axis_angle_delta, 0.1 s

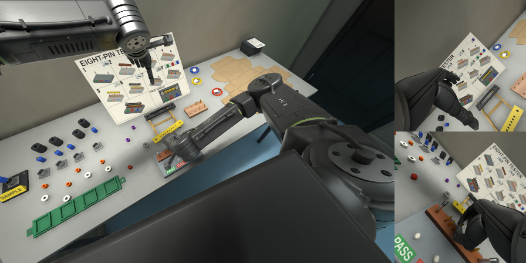R 397 -25 861, 7 1 -100, 94 33 6, 0, tips 15 31 90, 16 44 91, 5 37 53, -8 35 47, -18 35 43. L 567 -46 1120, 0 0 -100, -100 0 0, 81, tips 13 10 103, 18 -89 104, 3 -90 105, -11 -90 102, -24 -88 86. Base. Camera 116 -28 1435, 47 -21 -86, -40 -92 0

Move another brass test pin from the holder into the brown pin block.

right position: 0.0 0.0 -0.5; thumb: 0.1 0.4 -0.2; index: 0.1 -0.5 -0.3; middle: 0.0 0.0 0.0; ring: 0.0 0.0 0.0; little: 0.0 0.0 0.0
left position: 0.0 0.0 0.0; rotation: -0.01 -1.00 -0.01 0.1
